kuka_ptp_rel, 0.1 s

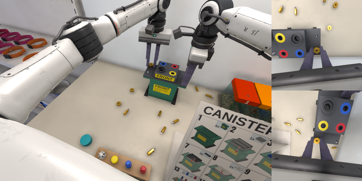R joints 95 4 -90 55 -86 94 -39, 565 -26 156, 0 -1 -100, 100 0 0, 22. L joints 88 9 -71 40 74 -101 37, 626 149 157, -1 0 -100, -14 99 0, 24. Torso joints 394. Base. Head 23 49. Camera 142 30 510, 61 26 -75, 39 -92 0

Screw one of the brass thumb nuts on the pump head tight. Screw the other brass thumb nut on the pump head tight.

R: PTP_REL {A1 0.09, A2 0.23, A3 -0.14, A4 0.51, A5 0.05, A6 -0.21, A7 11.37}
R: GRIP(0.0)
L: PTP_REL {A1 -0.08, A2 0.22, A3 0.14, A4 0.37, A5 0.02, A6 0.09, A7 -10.95}
L: GRIP(0.0)
